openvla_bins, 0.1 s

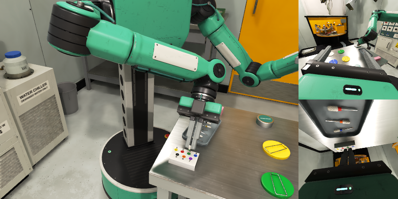R 111 120 590, -28 94 -18, 92 21 -34, 4. L 502 -110 643, -78 38 -50, -61 -23 76, 110. Camera 1295, 0 -86 -51

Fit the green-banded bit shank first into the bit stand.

128 129 129 128 128 128 1 128 128 128 128 128 128 255
